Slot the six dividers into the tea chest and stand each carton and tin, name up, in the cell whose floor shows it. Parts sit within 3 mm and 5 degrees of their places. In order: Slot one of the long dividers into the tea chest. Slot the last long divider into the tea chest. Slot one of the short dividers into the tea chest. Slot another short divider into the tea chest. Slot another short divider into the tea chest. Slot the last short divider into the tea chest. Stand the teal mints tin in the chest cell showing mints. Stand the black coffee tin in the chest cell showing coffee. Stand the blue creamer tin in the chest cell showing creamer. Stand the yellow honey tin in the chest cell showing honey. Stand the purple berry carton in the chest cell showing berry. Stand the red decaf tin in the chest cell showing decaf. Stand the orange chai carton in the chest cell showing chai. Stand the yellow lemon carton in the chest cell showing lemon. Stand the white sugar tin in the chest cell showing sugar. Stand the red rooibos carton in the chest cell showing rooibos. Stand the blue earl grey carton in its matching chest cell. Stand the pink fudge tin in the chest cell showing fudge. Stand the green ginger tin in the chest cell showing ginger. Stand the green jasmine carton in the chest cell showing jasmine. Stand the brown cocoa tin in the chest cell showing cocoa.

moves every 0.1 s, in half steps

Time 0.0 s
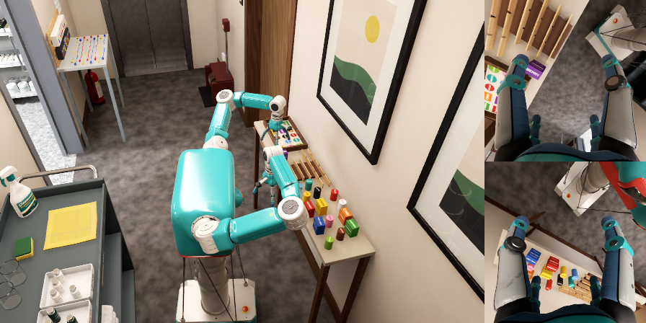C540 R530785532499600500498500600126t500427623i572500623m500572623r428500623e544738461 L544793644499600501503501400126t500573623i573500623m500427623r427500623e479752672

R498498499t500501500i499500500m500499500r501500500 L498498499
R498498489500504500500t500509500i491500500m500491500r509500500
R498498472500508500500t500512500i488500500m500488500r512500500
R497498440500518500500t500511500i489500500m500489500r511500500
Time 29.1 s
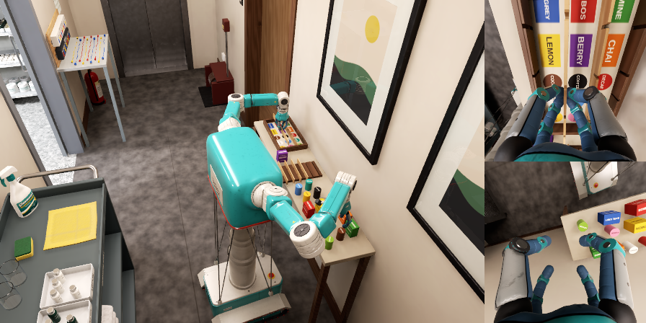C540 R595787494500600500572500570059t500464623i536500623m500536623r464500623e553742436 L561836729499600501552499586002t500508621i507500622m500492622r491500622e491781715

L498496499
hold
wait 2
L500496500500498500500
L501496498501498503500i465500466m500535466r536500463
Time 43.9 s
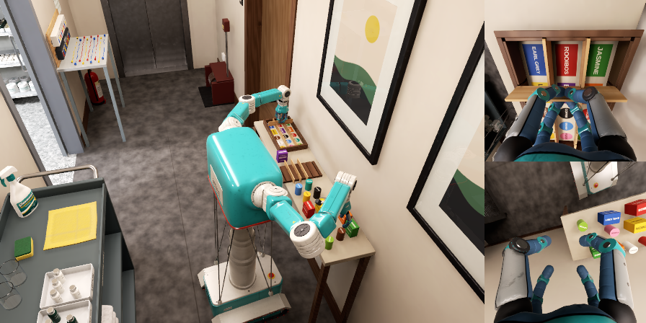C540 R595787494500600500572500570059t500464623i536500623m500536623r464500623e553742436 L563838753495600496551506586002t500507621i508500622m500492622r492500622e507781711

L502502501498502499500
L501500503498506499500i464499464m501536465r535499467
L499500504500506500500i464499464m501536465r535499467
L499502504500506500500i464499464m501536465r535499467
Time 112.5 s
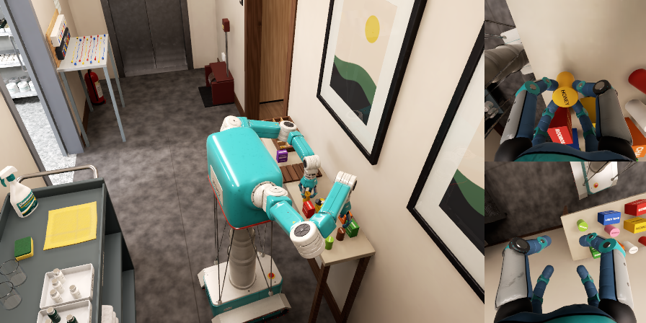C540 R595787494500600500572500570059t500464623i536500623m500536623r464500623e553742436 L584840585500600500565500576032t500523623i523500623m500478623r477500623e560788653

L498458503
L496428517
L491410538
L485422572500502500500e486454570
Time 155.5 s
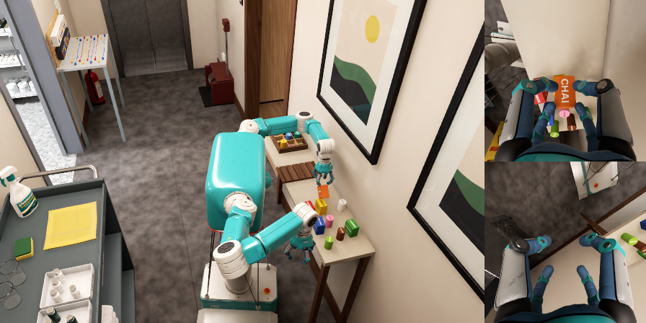C540 R552787454500600500593500536059t500464623i536500623m500536623r464500623e490742417 L601814583505600500562496578041t500524621i523500620m500469622r469500622e582772652

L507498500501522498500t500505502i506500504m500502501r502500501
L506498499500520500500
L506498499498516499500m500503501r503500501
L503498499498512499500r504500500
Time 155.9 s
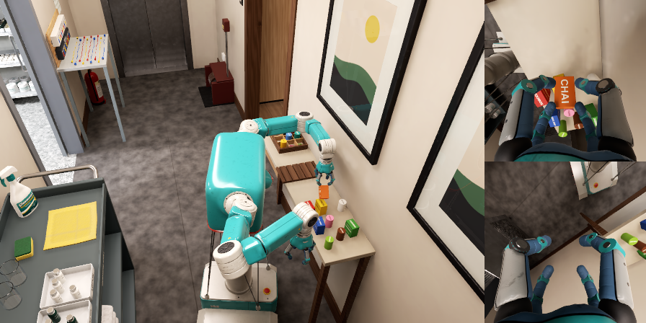C540 R552787454500600500593500536059t500464623i536500623m500536623r464500623e490742417 L602814583506600499572496569046t500529623i528500623m500469624r469500624e582772652

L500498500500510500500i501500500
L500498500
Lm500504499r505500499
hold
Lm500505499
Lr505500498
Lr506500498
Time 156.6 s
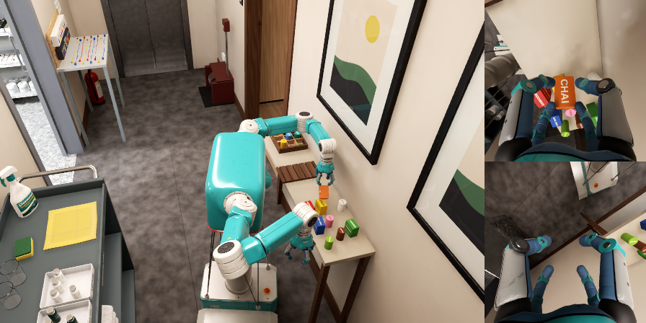C540 R552787454500600500593500536059t500464623i536500623m500536623r464500623e490742417 L603814583505600499575496567046t500529623i529500623m500469624r469500624e582772652

L498498499m500506499
L498496496m500506498
L498496492r507500498
L499496487m500507498
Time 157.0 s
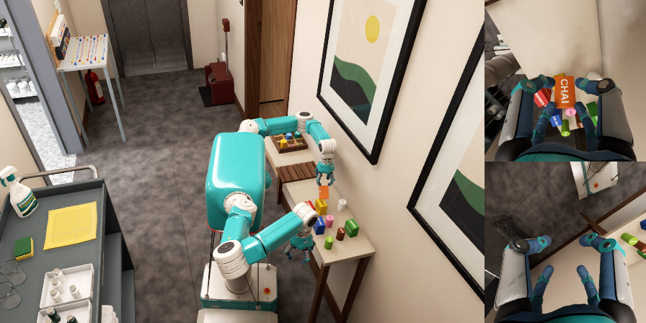C540 R552787454500600500593500536059t500464623i536500623m500536623r464500623e490742417 L603814582505600499575497567046t500529623i529500623m500469624r469500624e583772652

L497496483
L496498481r508500498
L497498479m500508498r508500497
L497500479
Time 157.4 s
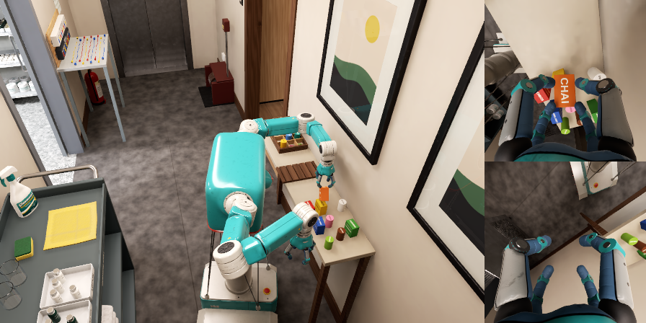C540 R552787454500600500593500536059t500464623i536500623m500536623r464500623e490742417 L602814578505600499575496567046t500529623i529500623m500469624r469500624e584772648

L499502480
L499502480m500509497r509500497
L498502482
L496504481
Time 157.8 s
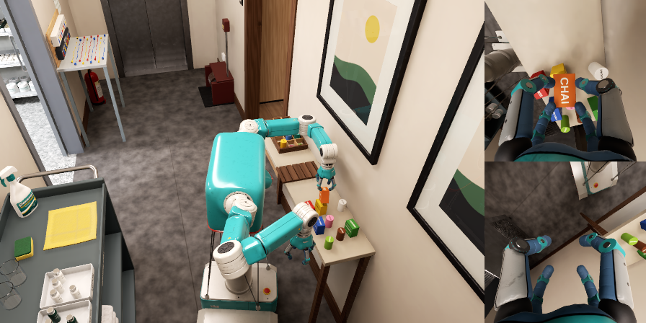C540 R552787454500600500593500536059t500464623i536500623m500536623r464500623e490742417 L602815574505600499574496567046t500529623i529500623m500469624r469500623e585772644

L496504481m500510497r510500497
L499504480
L498506482t500505500i505500500m500506497r506500498
L499502484t500513500i513500500m500496498r496500499
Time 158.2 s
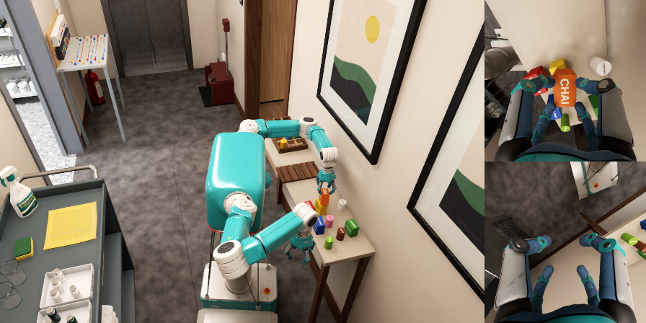C540 R552787454500600500593500536059t500464623i536500623m500536623r464500623e490742417 L602817570505600499574496567047t500530623i530500623m500469623r469500623e585773640

L499496487m500494498r494500499
L498490489501498503500t500508500m500492499r492500499
L500486490500498507500m500492501r492500500
L501486488500498507500m500494501r494500501
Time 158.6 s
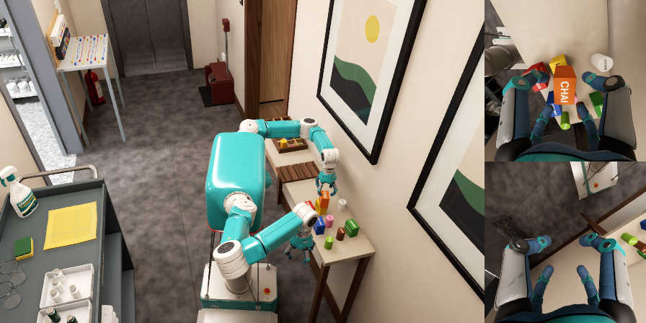C540 R552787454500600500593500536059t500464623i536500623m500536623r464500623e490742417 L602815567503600500574498567066t500542623i541500623m500462622r462500622e586773637

L500486490501498506500m500496501r496500501
hold
hold
hold
hold
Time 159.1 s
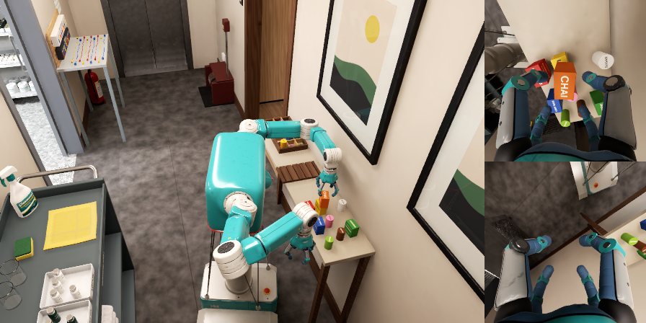C540 R552787454500600500593500536059t500464623i536500623m500536623r464500623e490742417 L602814566500600500573500568070t500542623i542500623m500458623r458500623e586772635

hold
L497514498499506502500
L496530495499510502500t500496500i496500500m500504500r504500500
L498534496t500495500i495500500m500505500r505500500
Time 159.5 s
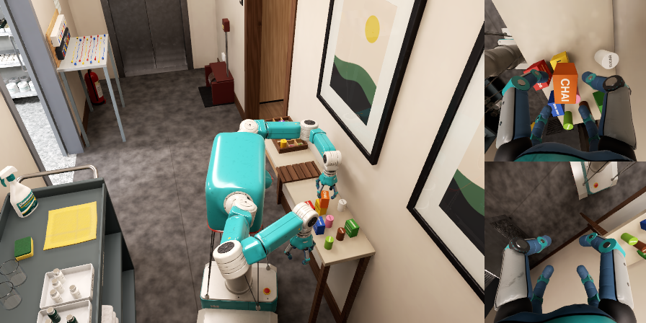C540 R552787454500600500593500536059t500464623i536500623m500536623r464500623e490742417 L602818565500600500576501565067t500540623i540500623m500460623r460500623e586774635

L498528499501502498500t500495500i495500500r505500500
L497516501t500495500i495500500m500505500r505500500
Lt500495500i495500500m500504500r505500500
Lt500495500i494500500m500505500r505500500
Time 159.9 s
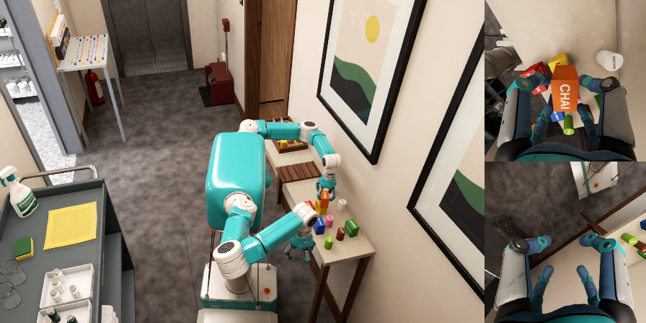C540 R552787454500600500593500536059t500464623i536500623m500536623r464500623e490742417 L602822565500600500576500564056t500534623i535500624m500465623r465500623e586776635

Lt500500499i499500500m500504500r502500500
Lt500497499i495500499m500504499r505500499
Lt500493498i490500497m500509498r510500497
Lt500489498i485500496m500513497r514500496
Li486500496m500513497
L499494502
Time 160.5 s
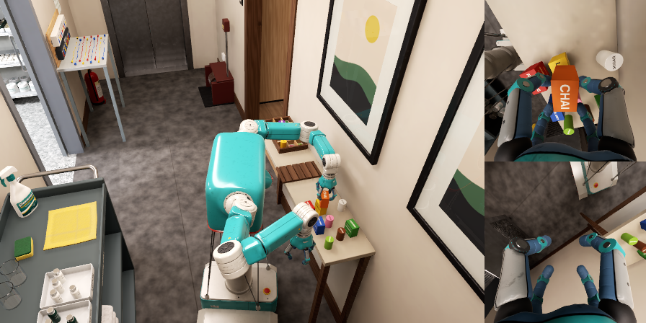C540 R552787454500600500593500536059t500464623i536500623m500536623r464500623e490742417 L602822565500600500576500564052t500532623i533500623m500467623r467500623e586776635

L497482505
L492468519
L479464551500498500500
L467468587500496500500
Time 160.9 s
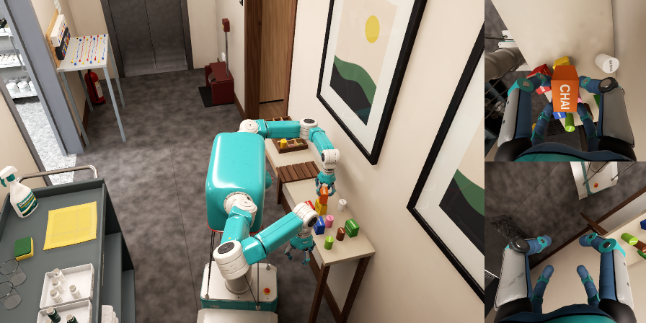C540 R552787453500600500593500536059t500464623i536500623m500536623r464500623e490742417 L600816570500600500576500565052t500532623i533500623m500467623r467500623e585773640

L460480608500494500500
L456492618500494500500
L455496619500494500500
L458498619502494501500
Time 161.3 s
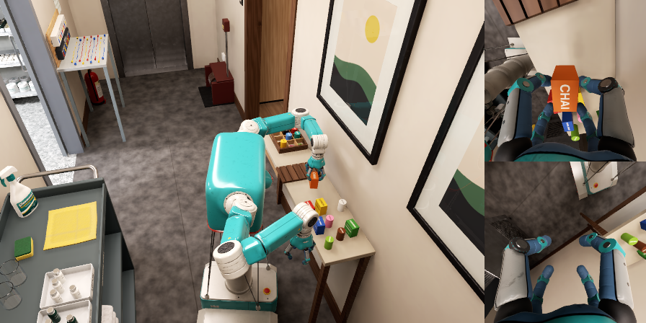C540 R552787454500600500593500536059t500464623i536500623m500536623r464500623e490742417 L591814595501600500573500568052t500532623i533500623m500467623r467500623e577773665

L461498621502494501500
L467498623500494500500
L471498623500494500500
L476498624502492501500
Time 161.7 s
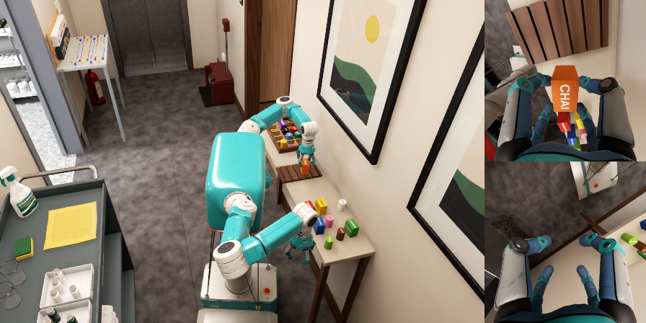C540 R552787454500600500593500536059t500464623i536500623m500536623r464500623e490742417 L583814622501600499570500572052t500532623i533500623m500467623r467500623e557769689

L478498625502492501500
L478498625502494501500
L478498625502494501500
L480498625500494500500
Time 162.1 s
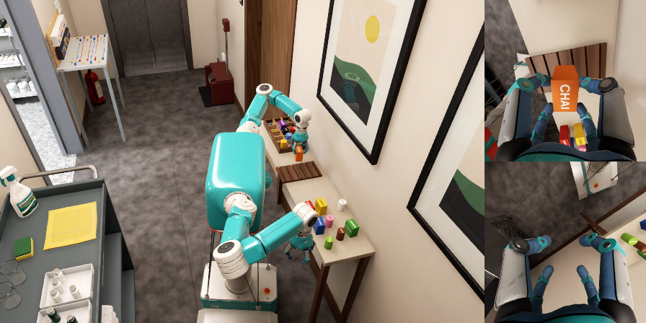C540 R552787454500600500593500536059t500464623i536500623m500536623r464500623e490742417 L579814646500600500566500575052t500532623i533500623m500467623r467500623e529757702

L480498625500494500500
L479496626503494499500
L479498626503494499500
L480498625500494500500e445456482
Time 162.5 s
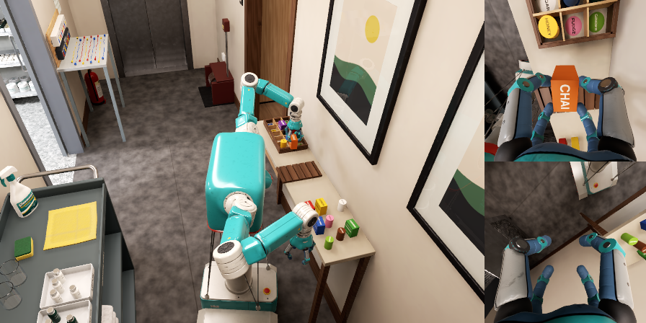C540 R552787454500600500593500536059t500464623i536500623m500536623r464500623e490742417 L573814677500600500562500578052t500532623i533500623m500467623r467500623e508740700

L484498627500494500500e462476488
L488498627500494500500
L492498625502494501500
L496498626502494501500
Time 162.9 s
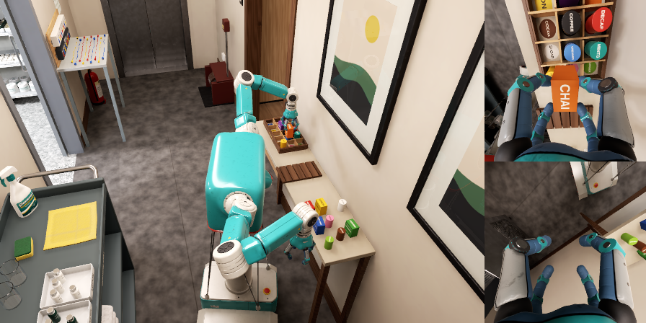C540 R552787454500600500593500536059t500464623i536500623m500536623r464500623e490742417 L570814706500600500558500581052t500532623i533500623m500467623r467500623e503737699

L502500625500494500500
L506500623501494498500
L513502613503494499500
L518506597502492501500
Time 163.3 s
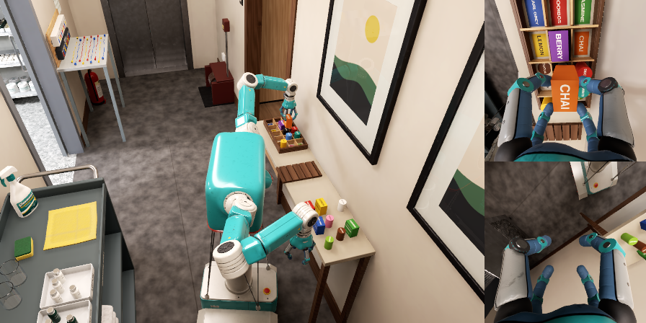C540 R552787454500600500593500536059t500464623i536500623m500536623r464500623e490742417 L571814732500600500554500584052t500532623i533500623m500467623r467500623e509743701

L523514576
L523520555501496498500
L521520536
L517520521
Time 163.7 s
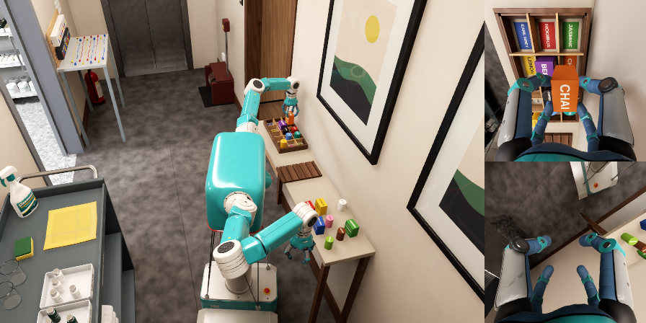C540 R552787454500600500593500536059t500464623i536500623m500536623r464500623e490742417 L576819745500600500551500586052t500532623i533500623m500467623r467500623e518753704

L514522512
L511522505
L506518502
L502512501
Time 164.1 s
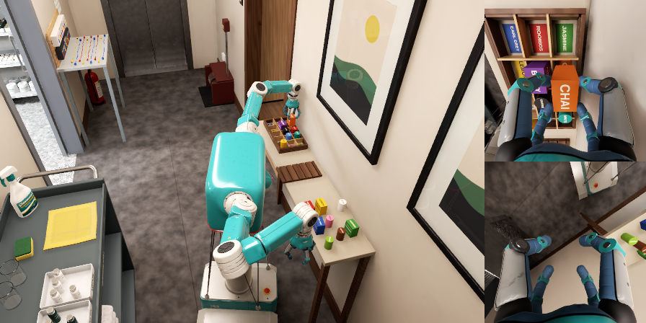C540 R552787454500600500593500536059t500464623i536500623m500536623r464500623e490742417 L579824747500600500551500586052t500532623i533500623m500467623r467500623e522757704

L500506500
hold
hold
hold
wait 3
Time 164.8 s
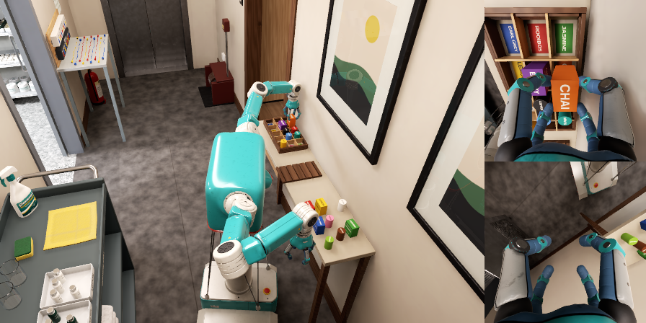C540 R552787454500600500593500536059t500464623i536500623m500536623r464500623e490742417 L579825747500600500551500586052t500532623i533500623m500467623r467500623e522758704

L497508501
L497522501
L498536499499500502500
L498542499
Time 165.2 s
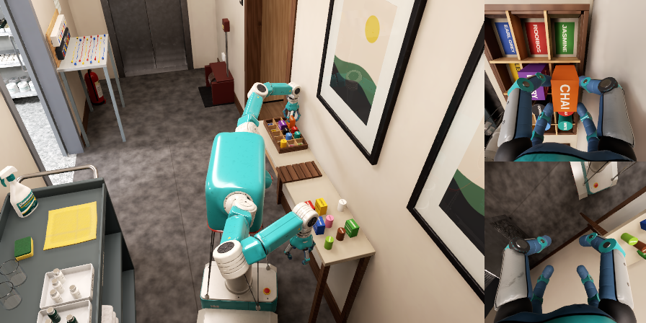C540 R552787454500600500593500536059t500464623i536500623m500536623r464500623e490742417 L579830747500600500551500586052t500532623i533500623m500467623r467500623e523760705

L498534499
L497520501t500493498i490500497m501509497r509500498
L499508502t500498499i497500499m500503499r503500499
Lt500501500i501500500m500499500r499500500
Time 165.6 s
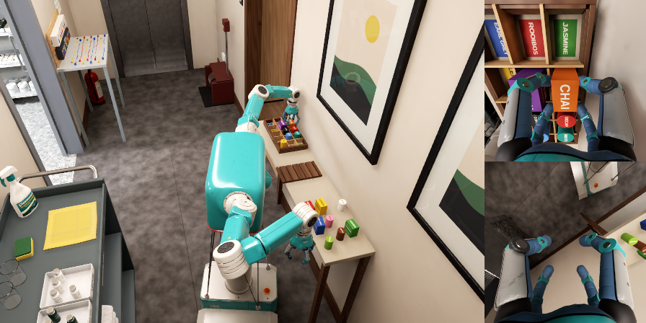C540 R552787454500600500593500536059t500464623i536500623m500536623r464500623e490742417 L578835747499600500551500586053t500533623i533500623m500467623r467500623e524762705

Lt500502500i502500500m500498500r498500500
Lt500503500i503500500m500497500r497500500
Lt500503500i503500500m500497500r497500500
Lt500503500i503500500m500497500r497500500
hold
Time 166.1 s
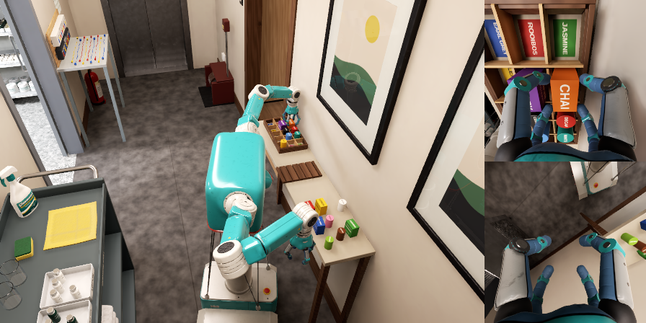C540 R552787454500600500593500536059t500464623i536500623m500536623r464500623e490742417 L579835747499600500551500586062t500538623i538500623m500462623r463500623e524762705

Li501500500m500499500
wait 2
L497484493
L496468481500504500500
L492458448500520500500
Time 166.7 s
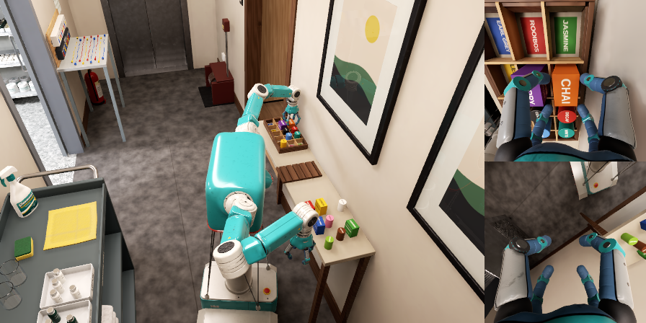C540 R552787454500600500593500536059t500464623i536500623m500536623r464500623e490742417 L578832745499600500553500585062t500538623i538500623m500462623r462500623e522759705

L485460415500536500500
L480470392500544500500t500496499i494500499m500505499r506500499
L479480382500548500500t500499500i499500500m500501500r501500500
L479484379500550500500t500497500i495500500m500505500r505500500
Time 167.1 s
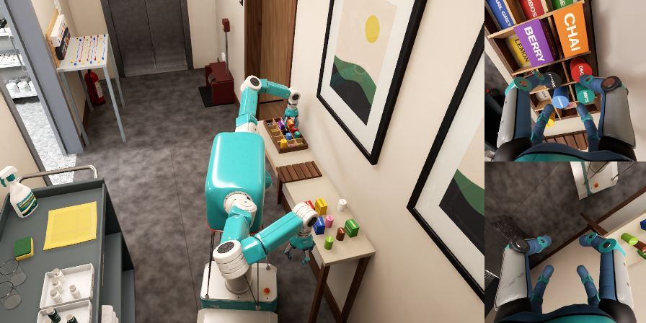C540 R552787454500600500593500536059t500464623i536500623m500536623r464500623e490742417 L575826723499600501576500565058t500536623i535500623m500464622r465500622e512746702

L479486379498550499500t500501501i501500501m500499501r498500501
L479486379498548499500e473476489
L477486380499546502500i502500500
L480488392499544502500r499500500
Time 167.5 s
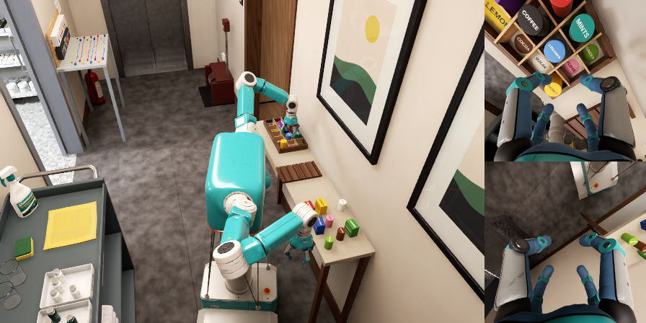C540 R552787454500600500593500536059t500464623i536500623m500536623r464500623e490742417 L571824697500600501594500533059t500537624i536500623m500464623r464500623e506739700

L483490408498538499500
L489492434498526499500
L493494461499514502500
L497496483499506502500
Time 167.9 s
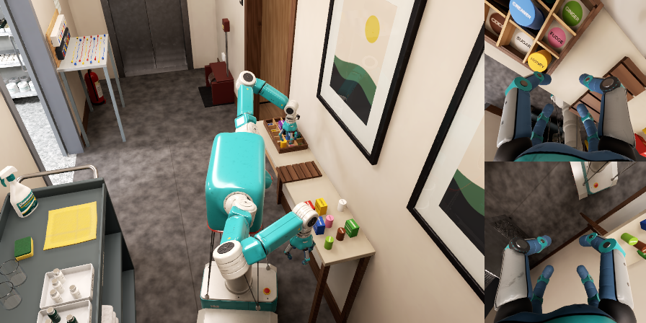C540 R552787454500600500593500536059t500464623i536500623m500536623r464500623e490742417 L568822681500600501599500512059t500537624i536500623m500464623r463500623e505739699

hold
L498498499
hold
B500500501
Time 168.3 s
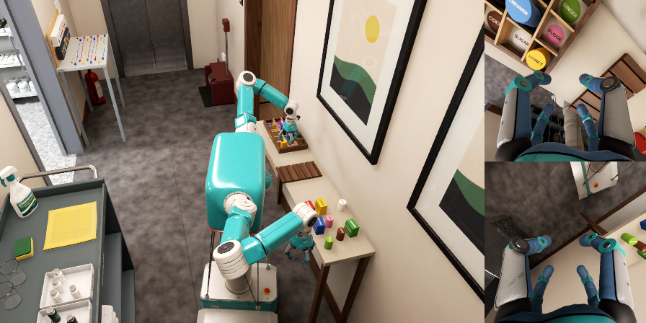C540 R552787454500600500593500536059t500464623i536500623m500536623r464500623e490742417 L568822681500600500599500512059t500537624i536500623m500464623r463500623e505739699

B500500510
B500500526
R499498502 B500500537
L498498503 B500501536
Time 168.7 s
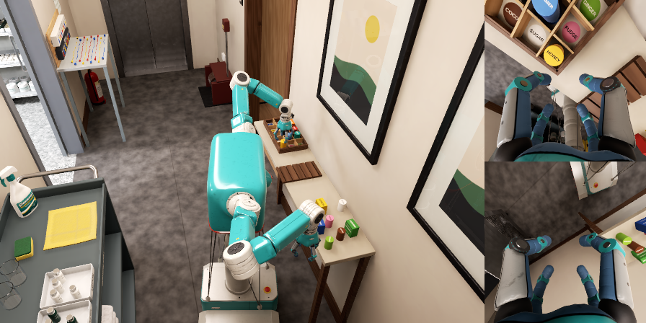C540 R559787458500600500591500542059t500464623i536500623m500536623r464500623e498742417 L559822685500600500598500519059t500537624i536500623m500464623r463500623e497739699

B500502523
L500498500
L499498497
hold
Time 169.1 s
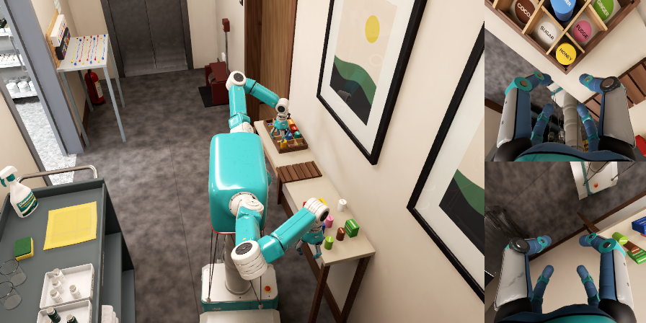C540 R562787459500600500590500545059t500464623i536500623m500536623r464500623e504742417 L556822687500600500598500521059t500537624i536500623m500464623r463500623e492738699

hold
hold
hold
R498498499
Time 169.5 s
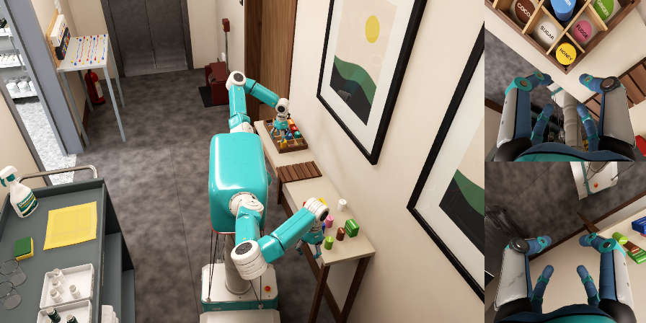C540 R562787459500600500590500545059t500464623i536500623m500536623r464500623e504742417 L556822687500600500598500521059t500537624i536500623m500464623r463500623e492739699

hold
hold
L506498485500502500500t500501500i501500500m500499500r499500500 B500500500
L512500465501506498500t500506500i506500500m500494500r494500500
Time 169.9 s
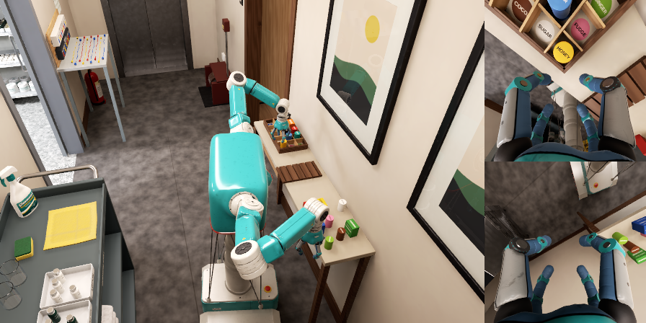C540 R562787459500600500590500545059t500464623i536500623m500536623r464500623e504742417 L557822684500600500598500520060t500537624i537500623m500463623r463500623e492739700

L523502434501512498500
L532504408501516496500
L540504392501518496500
L542504386501520496500
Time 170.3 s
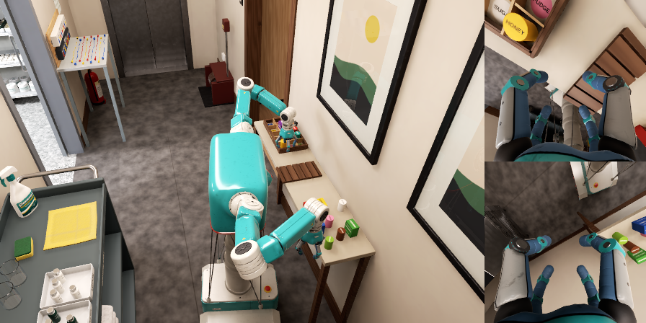C540 R562787459500600500590500545059t500464623i536500623m500536623r464500623e504742417 L564824664502600501600498508071t500542624i542500623m500458623r458500623e504750704

L543506384501520496500
L541506383501520496500e629590481
L541504383503520495500e632578462
L541504383503520495500e633568443
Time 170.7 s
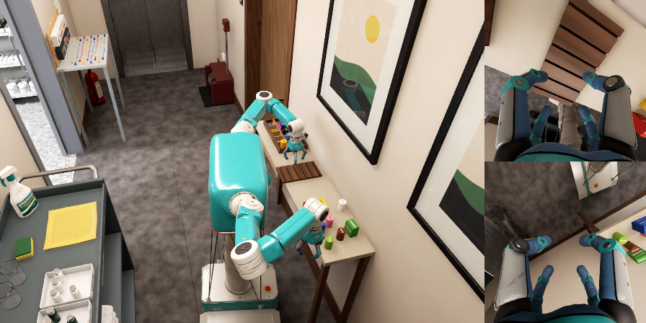C540 R562787459500600500590500545059t500464623i536500623m500536623r464500623e504742417 L574825638506600502600494492071t500542624i542500623m500458623r458500623e531770701

L542506381501520496500
L541506380501520496500
L540504382502522497500
L540506382502522497500
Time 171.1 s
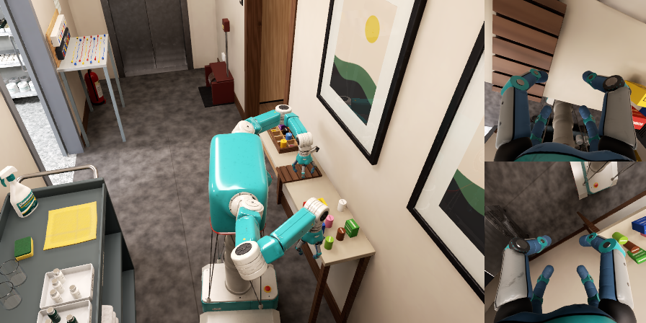C540 R562787459500600500590500545059t500464623i536500623m500536623r464500623e504743417 L584827612509600503597492476071t500542624i542500623m500458623r458500623e557780682

L541506383502520497500
L541506383503520495500
L540504382502520494500
L538504383501520496500
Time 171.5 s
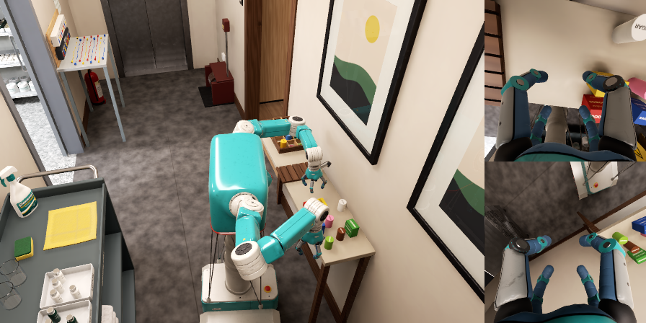C540 R562787459500600500590500545059t500464623i536500623m500536623r464500623e504743417 L594829586512599504592490462071t500542624i542500623m500458623r458500623e573783658

L535504396502518497500
L529504411502516497500
L521502437502512497500
L513500463
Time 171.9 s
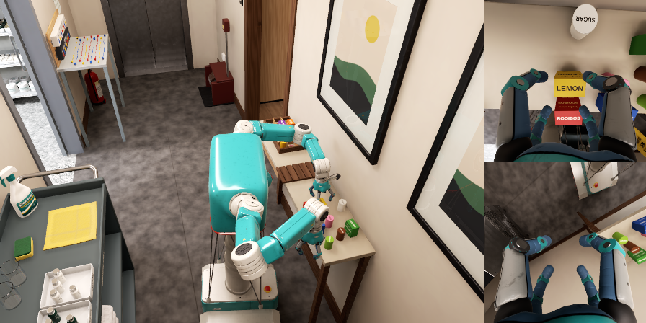C540 R562787459500600500590500545059t500464623i536500623m500536623r464500623e504743417 L600830569514599505587490452071t500542624i542500623m500458623r458500623e578782638

L504500483498502499500
L501498496498502499500
hold
hold
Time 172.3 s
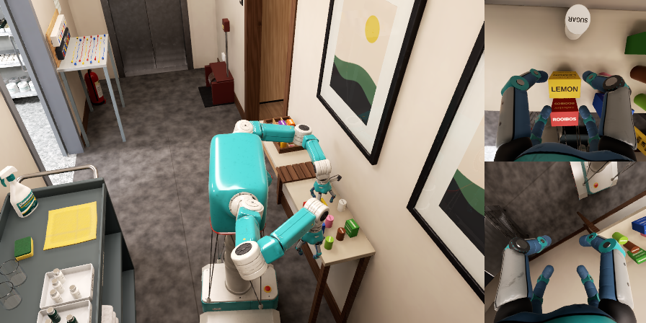C540 R562787459500600500590500545059t500464623i536500623m500536623r464500623e504743417 L601831568515599504587489451071t500542624i542500623m500458623r458500623e578782636

hold
L497514501
L496532502t500495500i496500500m500504500r504500500
L497536501i495500500m500505500r505500500
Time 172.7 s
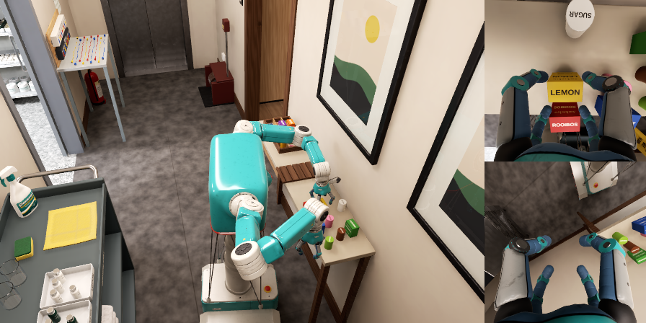C540 R562787459500600500590500545059t500464623i536500623m500536623r464500623e504743417 L600835568515599504587489451067t500540624i541500623m500459623r459500623e578784636

L497530501t500495500i495500500m500505500r505500500
L498516499t500494500i495500500m500505500r505500500
Lt500494500i495500500m500505500r505500500
Lt500494500i495500500m500505500r505500500
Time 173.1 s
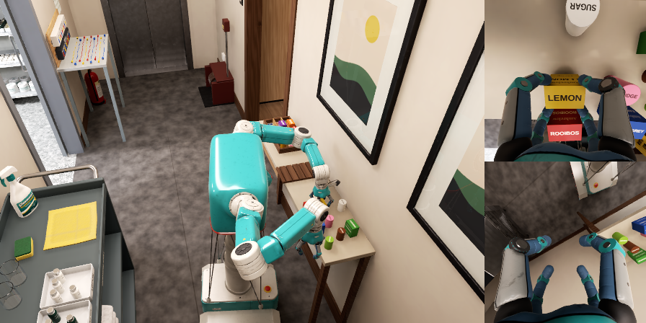C540 R562787459500600500590500545059t500464623i536500623m500536623r464500623e504743417 L600839568515599504587489451056t500534624i535500623m500464623r464500623e578787636

Lt500499500i495500500m500501500r501500500
Lt500496499i496500499m500505499r505500499
Lt500492497i491500497m500510497r510500497
L499498502t500489496i487500496m500515495r516500495
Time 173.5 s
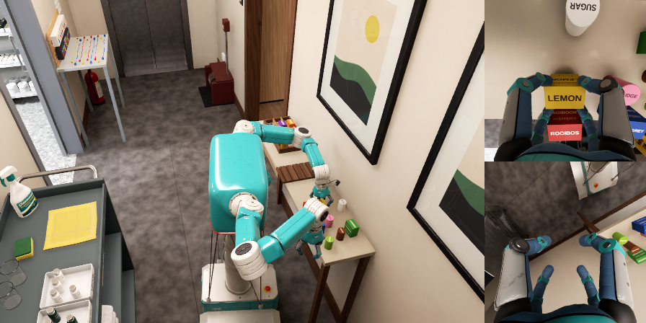C540 R562787459500600500590500545059t500464623i536500623m500536623r464500623e504743417 L600839568515599504587489451053t500532623i533500623m500466623r465500623e578787636

Lm500515496r515500496
L499494502
L499478502m500513497
L498458503
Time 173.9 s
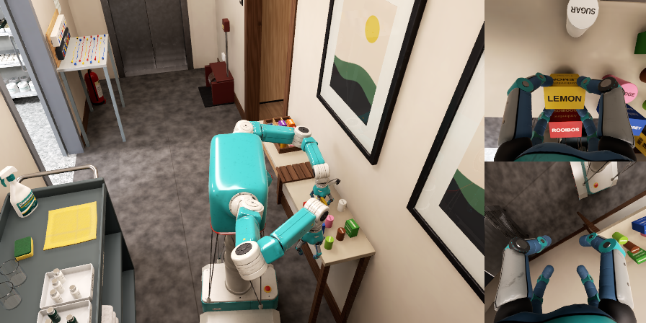C540 R563787459500600500590500545059t500464623i536500623m500536623r464500623e504743417 L600836568515599504587489451052t500532623i533500622m500467623r466500623e578786636

L494430520
L487412544
L476426581
L469454609e474458608
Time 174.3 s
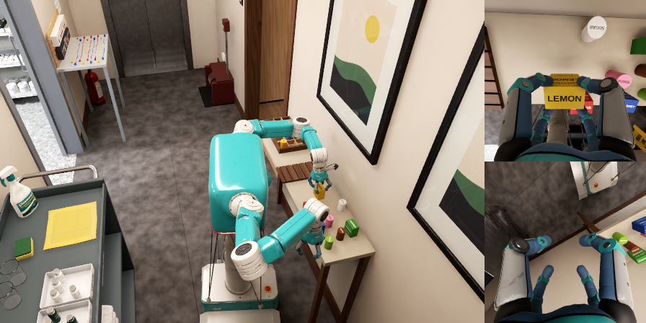C540 R563787459500600500590500545059t500464623i536500623m500536623r464500623e504743417 L597821581515599504587489451052t500532623i533500622m500467623r466500623e577778646

L464480623500502500500e459464620
L462492627e443482626
L461500628e428492623
L464498628
